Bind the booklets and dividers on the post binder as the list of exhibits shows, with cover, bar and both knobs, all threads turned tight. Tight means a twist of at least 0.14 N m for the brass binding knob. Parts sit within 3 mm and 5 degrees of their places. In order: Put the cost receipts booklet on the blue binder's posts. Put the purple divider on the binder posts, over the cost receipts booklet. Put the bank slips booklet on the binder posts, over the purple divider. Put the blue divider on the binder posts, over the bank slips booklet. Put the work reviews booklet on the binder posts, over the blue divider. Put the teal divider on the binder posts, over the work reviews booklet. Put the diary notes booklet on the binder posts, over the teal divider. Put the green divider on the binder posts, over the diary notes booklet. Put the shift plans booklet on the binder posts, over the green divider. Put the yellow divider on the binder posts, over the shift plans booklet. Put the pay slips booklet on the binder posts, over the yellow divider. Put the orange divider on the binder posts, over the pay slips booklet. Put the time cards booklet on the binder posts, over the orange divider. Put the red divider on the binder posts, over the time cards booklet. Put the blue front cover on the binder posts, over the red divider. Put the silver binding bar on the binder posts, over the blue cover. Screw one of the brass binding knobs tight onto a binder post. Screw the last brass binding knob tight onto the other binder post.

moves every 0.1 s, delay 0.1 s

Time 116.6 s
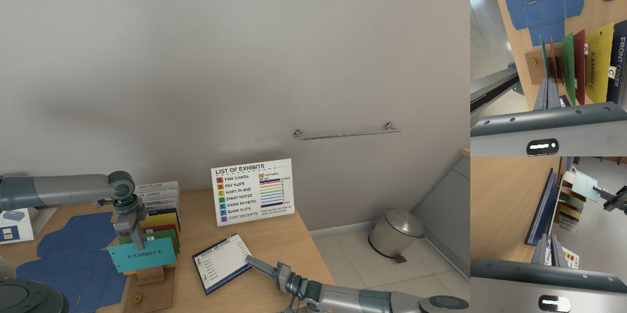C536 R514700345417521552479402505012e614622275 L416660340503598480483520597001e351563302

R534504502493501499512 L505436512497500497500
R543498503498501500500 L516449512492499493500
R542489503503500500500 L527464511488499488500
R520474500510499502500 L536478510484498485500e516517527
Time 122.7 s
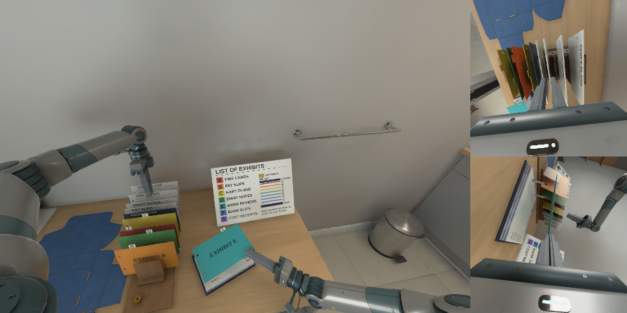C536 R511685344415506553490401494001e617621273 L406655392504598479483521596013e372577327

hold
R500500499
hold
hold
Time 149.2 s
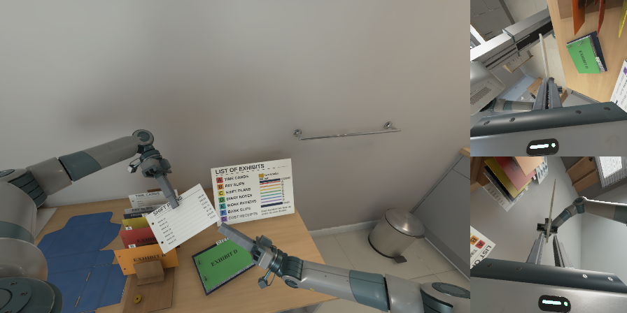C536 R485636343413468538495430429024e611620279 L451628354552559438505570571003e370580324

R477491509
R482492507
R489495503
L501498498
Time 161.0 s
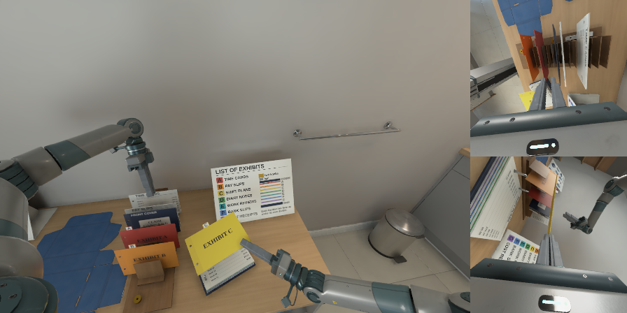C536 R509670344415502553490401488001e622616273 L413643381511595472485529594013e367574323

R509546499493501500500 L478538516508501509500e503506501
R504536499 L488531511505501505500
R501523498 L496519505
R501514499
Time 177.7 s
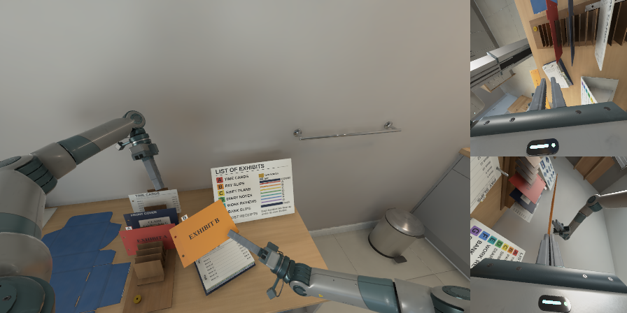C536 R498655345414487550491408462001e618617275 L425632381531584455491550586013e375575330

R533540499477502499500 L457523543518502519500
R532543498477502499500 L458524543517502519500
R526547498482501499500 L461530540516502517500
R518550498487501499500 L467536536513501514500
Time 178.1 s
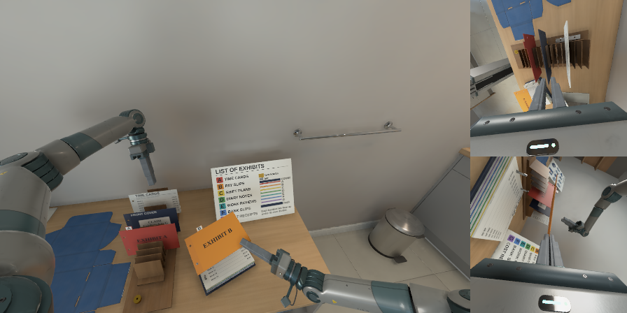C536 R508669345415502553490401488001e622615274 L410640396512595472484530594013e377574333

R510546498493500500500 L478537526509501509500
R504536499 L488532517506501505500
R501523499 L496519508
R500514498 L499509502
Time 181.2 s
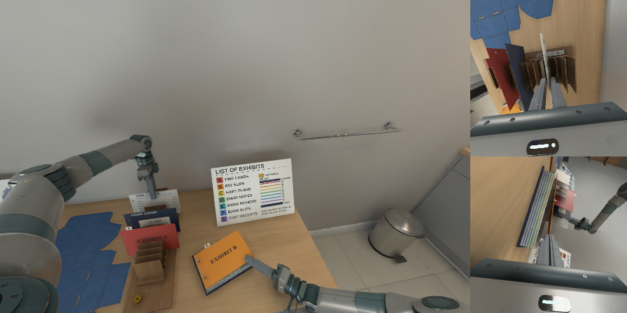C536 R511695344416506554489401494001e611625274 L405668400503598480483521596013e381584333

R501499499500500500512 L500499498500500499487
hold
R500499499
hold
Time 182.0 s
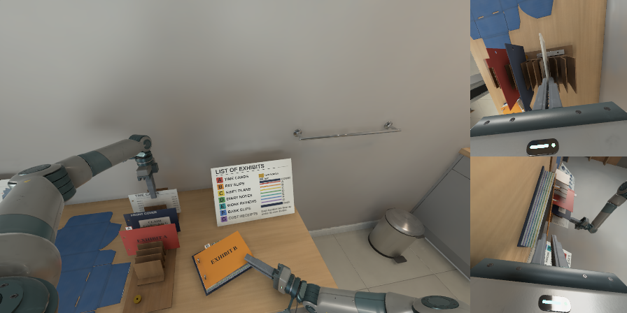C536 R512695344416507553490401497013e611624274 L405666400504598480483521596003e381583333

R527504503492501502500 L499444509
R537502504494501501500e511486505 L499435511
R543498504498500501511 L500432511
R533485504505500500500 L503432506498500499500
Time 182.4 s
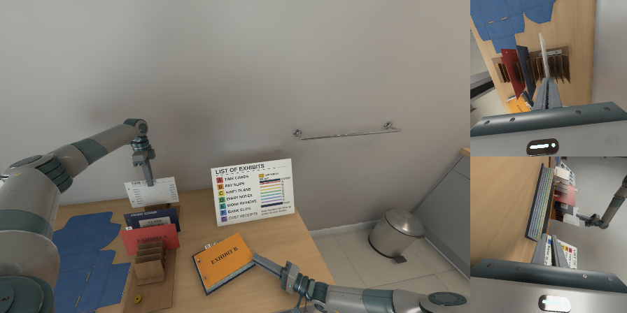C536 R523697346416510554491400505023e615620275 L404646404504598480483521596003e380575335

R514470501512499500500 L509436498496500497500
R489455498517499500500 L523454479492500492500e502486504
R473447495521498500500 L536474460488499488500
R462443494523498501500 L545491446485499485500
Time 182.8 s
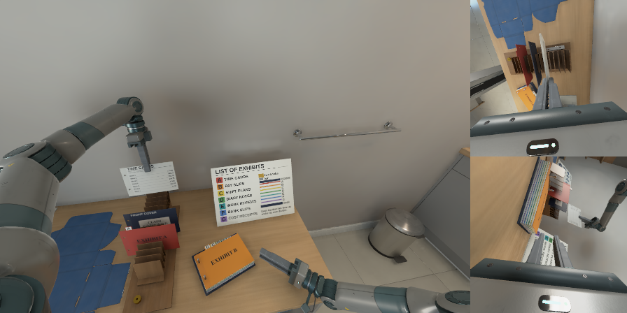C536 R523684346415501553491401488024e619617273 L410629400511596473485529595003e379570336

R460442493524498501500 L548497441484498483500
R459442493523498501500e495501504 L550499440483498482500
R460442493523498501500e494499507 L550499440483498482500
R460441492523498501500e491499509 L551499441483498482500
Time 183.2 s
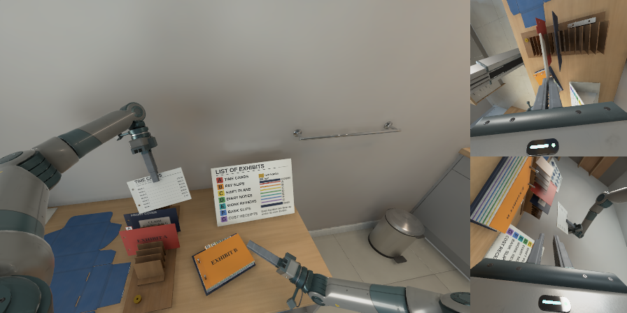C536 R509665344414486550492408461024e619617274 L427628381530585457491548587003e375574331

R461442492523498501500e489500510 L550498441483498483500
R462444492523498501500e488500511 L548498443484498483500
R464448492521498500500e487500512 L545498446484498484500
R470457493518499500500e488500511 L537498456487499487500
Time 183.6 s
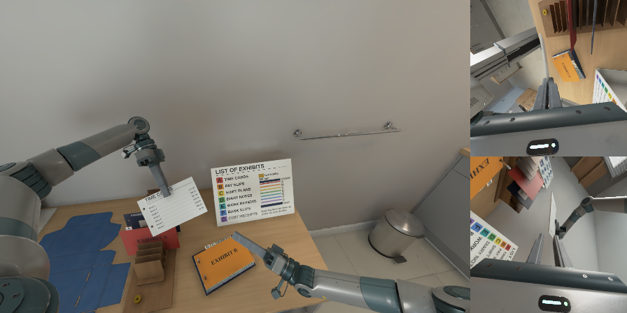C536 R496645342413473542494422438024e616617277 L443628362546568443500564577003e371578326

R479468494513499500500 L527497467490499490500
R488481496 L516498480
L508499490497499497500
R500497499501500501500
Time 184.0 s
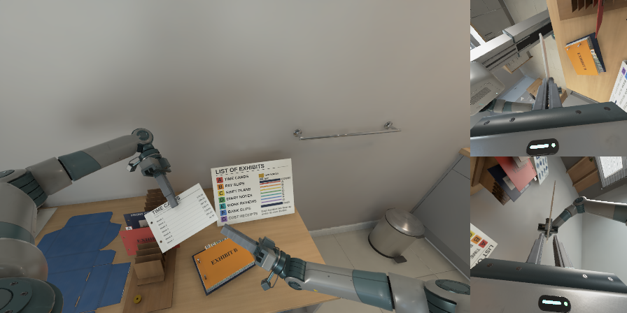C536 R490637341413469538494429430024e614617279 L450627354552559438505570571003e370581323

hold
L501499498
hold
R500499498
hold
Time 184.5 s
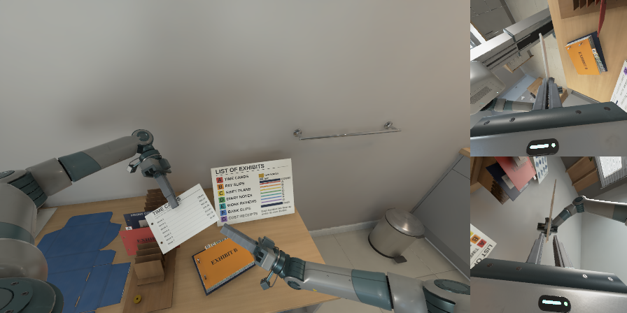C536 R490637341413468538495429429024e614617279 L451628353552558438505571571003e370581323

L501499498
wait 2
R494497501
R487494504
R479491507
R475490509
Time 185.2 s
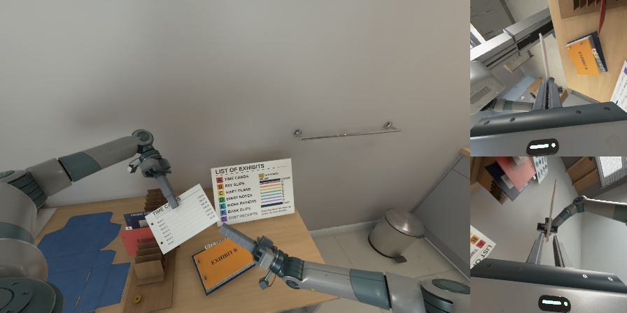C536 R486636342413468538495429429024e611618281 L451628353552558438505571571003e370581323

R476491508
R481492507
R489495504
hold
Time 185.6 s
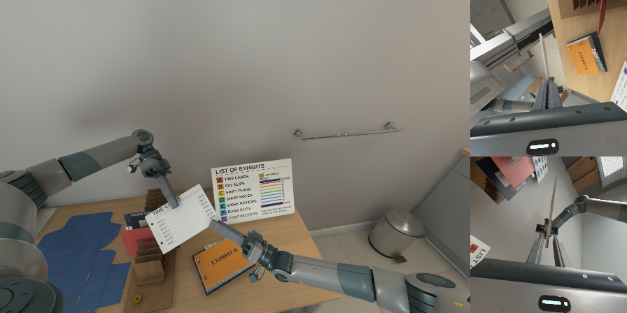C536 R479634345413468538495429429024e606619283 L451628353552558438505571570003e370581323

hold
R501499498500500500476
hold
hold
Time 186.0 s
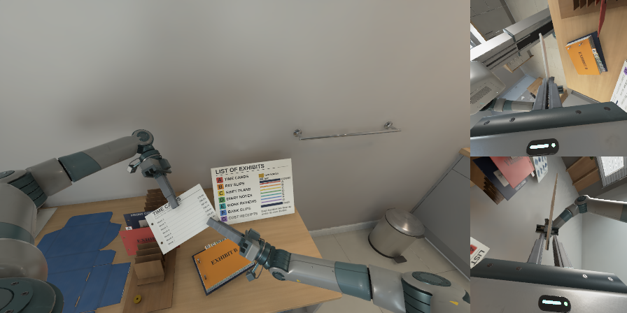C536 R479633346413468538495429429003e605619283 L451628353552558438505571571003e370581323

hold
L500499499500500500517
hold
hold
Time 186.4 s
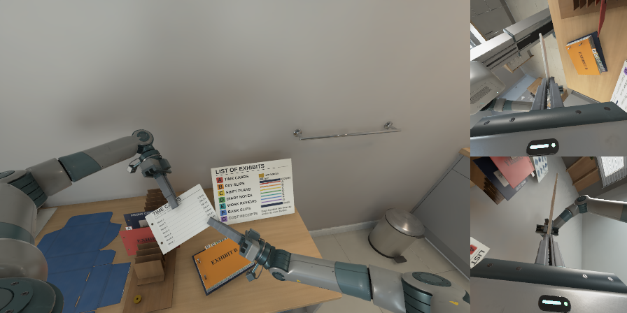C536 R479634345413468538495429430003e606619283 L451628353552558438505571570020e370581323

L501499498
R502499498 L500497500
R508501495 L492489509
R516505493499500500500 L483481518501500500492
R522514493494501500500 L474486520505501504500e502488506
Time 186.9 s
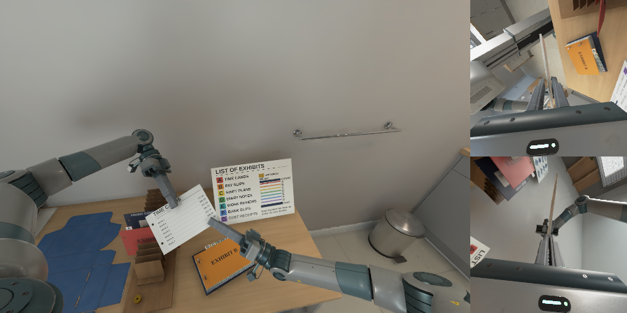C536 R480634345413469538495429429003e607619282 L449626355552558438505571570018e371580324

R525522495488501500500 L470498514508501509500
R527531497482502500500 L468514506512501513500
R530535499479502500500 L467523500515501515500
R532539499477502499500e518495491 L466529497516502517500
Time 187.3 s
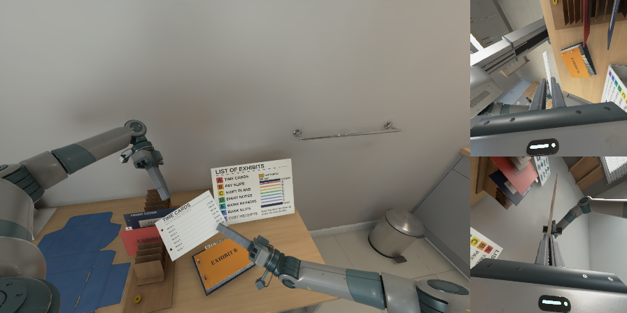C536 R488643344414475544493419441003e613619277 L439627360545569443499564577012e367575322

R533539499477502499500 L466530497517502518500
R532540499477502499500 L466530498517502518500
R533540499477502500500 L466529498517502517500
R532542499477502500500 L466529498516502517500
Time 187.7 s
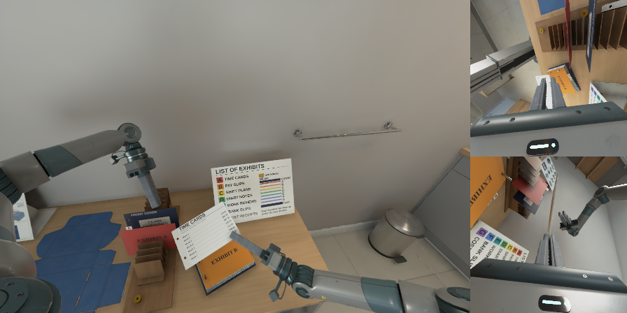C536 R499656344415490551491407466003e620617274 L427637360528586458490546588012e361571316

R531544498477502499500 L466530498516502517500
R525548498482501499500 L468536501515501516500
R518551498487501499500 L473541504513501513500
R510546498e482511506 L482539505508501508500
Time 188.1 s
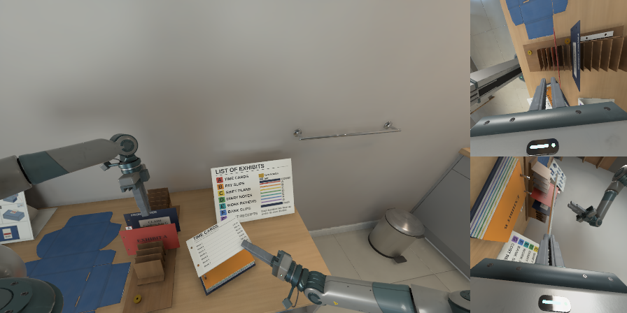C536 R509672344415504553490401490003e621616274 L415649360509596474484527595012e357569311

R504536499e481512505 L491532505504501504500
R501522500 L497519504502500502500
R500514499
R501507498
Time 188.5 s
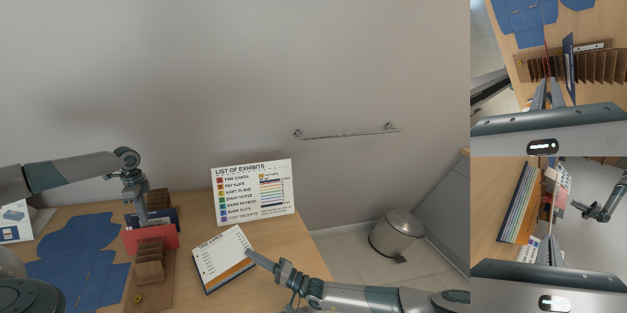C536 R511685344416506553489401494003e616620275 L412660362504598479483521596012e358572311

R501503498
hold
hold
hold
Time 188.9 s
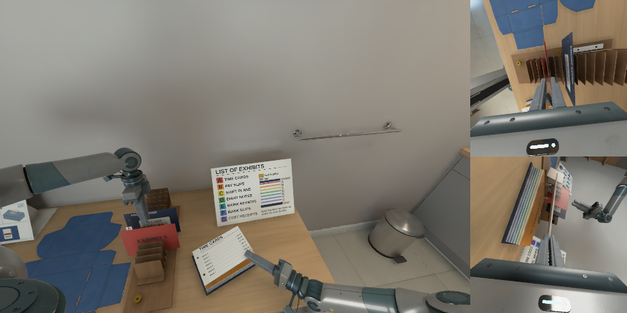C536 R511687344416506554489401494003e615620275 L412660362504598480483521596012e358572311

R500499499500500501500
hold
L501498499
hold
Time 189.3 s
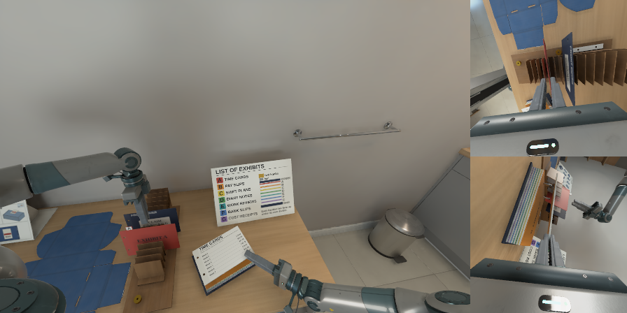C536 R511687344416506553489401494003e615620275 L412660363504598480483521596012e358572311

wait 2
R501498500 L500507497
R502497501 L501515495
R502499501 L501523493500501500500
R501502500500499500500 L501524494
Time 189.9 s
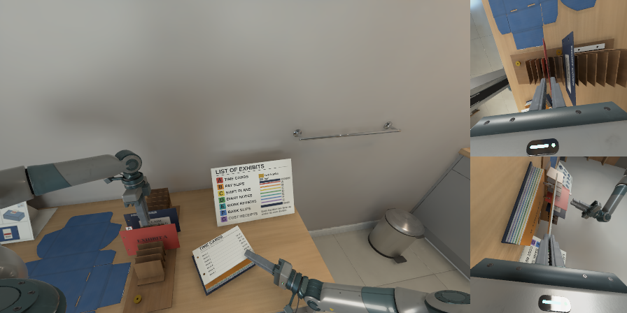C536 R511686345416506553489401494003e615620275 L412664362504598479483521596012e358573311

R501508499 L501524494
R500514499 L501523494
R500519498 L501521493
R500520498500500502500 L501517494
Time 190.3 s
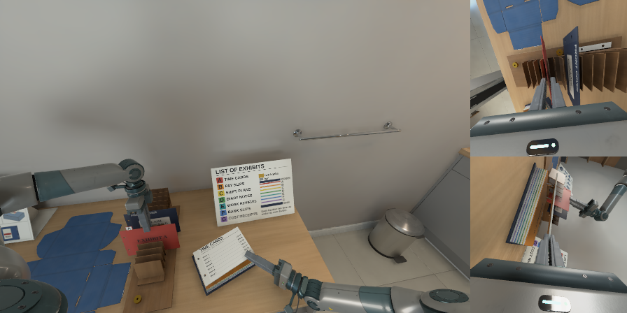C536 R511692345415506553489401494003e612622276 L412674360504598479484521596012e359576312

R501515498 L501510496
hold
hold
R501499499500500500510 L501499498500500500488
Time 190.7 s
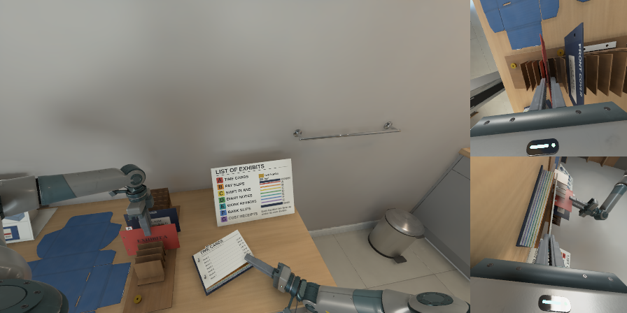C536 R511695345415505553491401494003e609624276 L412676359504598479484521596012e360577312

R501498499500500500509
hold
hold
R501499499 L500497499
R505501500497501501500 L500488501
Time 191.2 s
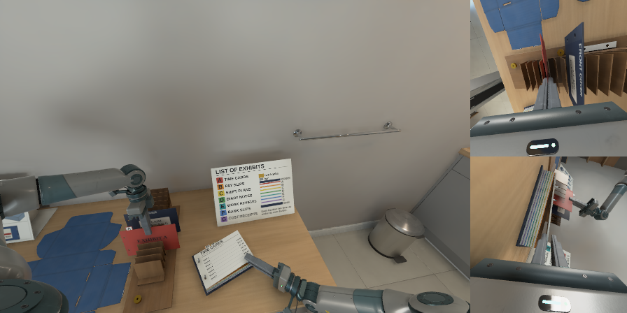C536 R511695345415505552490401494012e609624276 L412676359504598479484521596001e360577312

R511502500494501501500 L500476504
R521503502492501502500 L500459507
R530502503493500501500 L499446509
R539501505495500501500 L499437511
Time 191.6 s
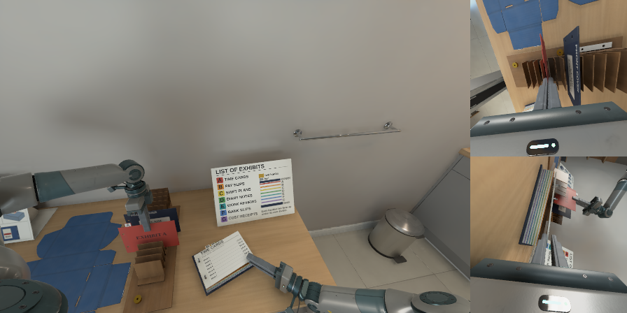C536 R516696345416508553492400501012e612622276 L412667361504598479484521596001e358574311

R542497505498500501512 L499434511
R530484503505500500500 L501433510499500499500
R510469500513500500500 L506436508497499497500
R485454496519499500500 L518450501492499492500e508495513
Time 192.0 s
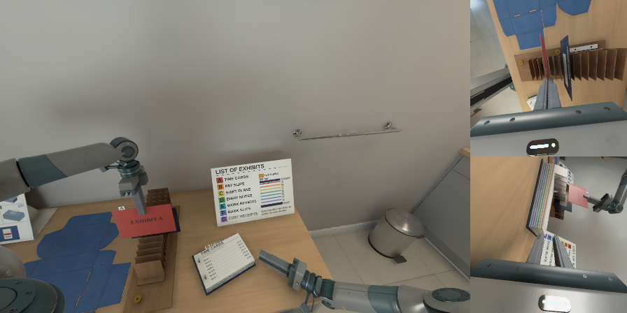C536 R527692347415506553492400499024e617618275 L412642365505598479484522596001e357568311

R470447495521499500500 L530467493488499488500
R462444494522498500500 L539482487485499485500
R461443493523498501500 L543489485484498483500
R461443492523498501500 L544492484484498483500
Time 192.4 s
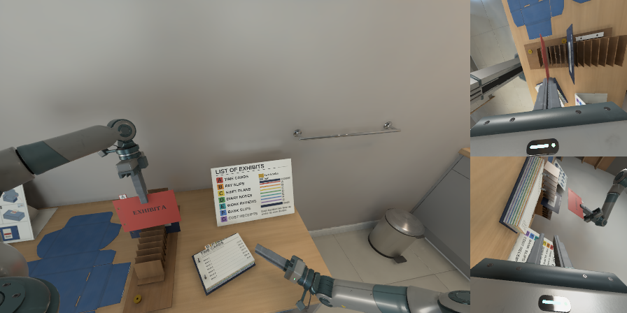C536 R518676346415495552492403477024e620617274 L421633364518593467487536592001e361569317

R460443491523498501500 L543491484484498483500
R460443491523499500500 L543491484484499483500
R460444491523499501500 L542490484484498483500
R462446491522499501500 L541491485484498483500
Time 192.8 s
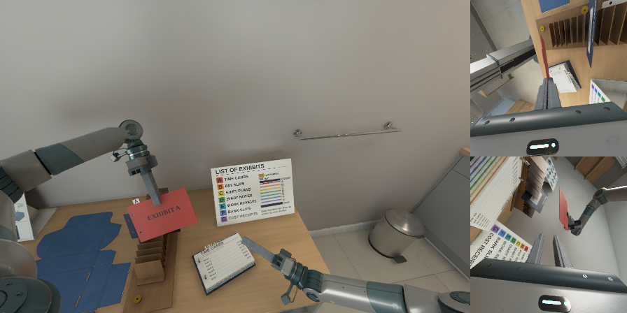C536 R504657344414481547493413452024e618619274 L436631359536579450494555583001e366575321

R464449492521498501500 L538491486485498484500
R471458493517498500500e488497513 L531492489488499487500
R479469494513499500500e490497512 L523493491491499491500
R489482496 L513495494
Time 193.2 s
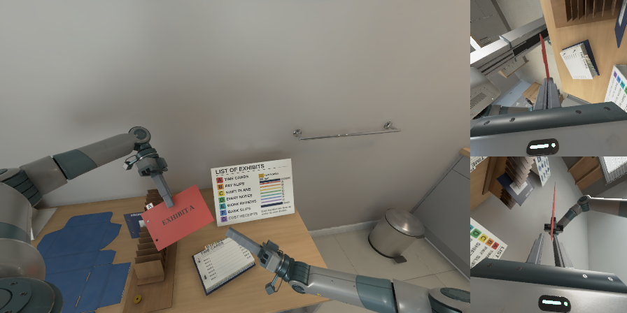C536 R492641341413470540494426433024e614619277 L448628354550562439504568573001e370580323

L507497496
L502498498500500499500
hold
hold
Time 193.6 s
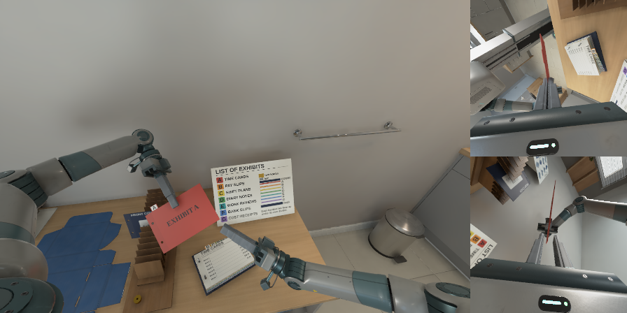C536 R490637341413469539494429430024e614618278 L451628354552559438506570571001e370581324

hold
hold
R494496501501500500500
R487494505
R479491508
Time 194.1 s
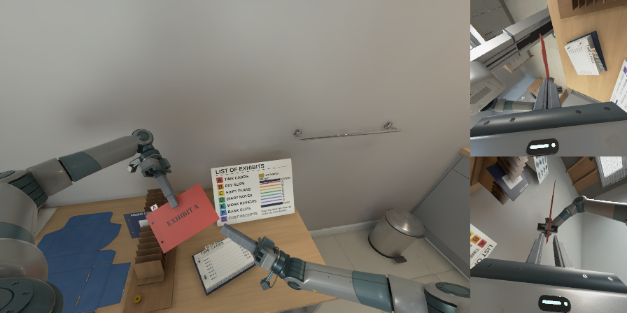C536 R489637341413468538495429429024e612619279 L450628354552558438506570571001e370581324

R476490510501500500500
R476490509
R481492507
R489494504
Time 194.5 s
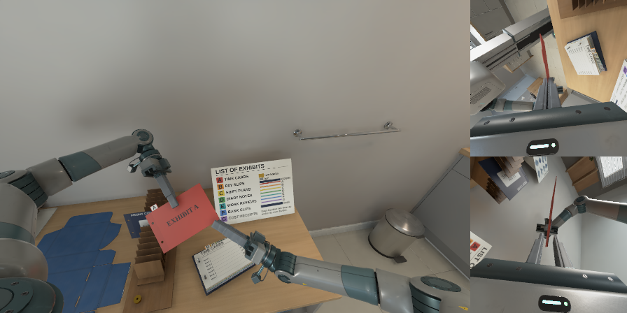C536 R481634345413468538495430429024e606620282 L450628354552558438506570571001e370581323

hold
hold
R500499498500500500476 L501499498
hold
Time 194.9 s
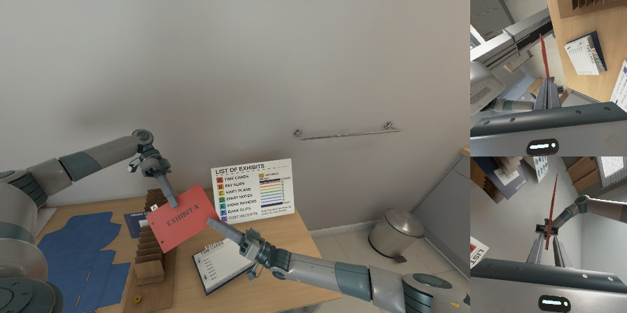C536 R479633346413468538495430429024e605620283 L451628354552558438506570571001e370581324

hold
hold
L501499498500500500519
hold
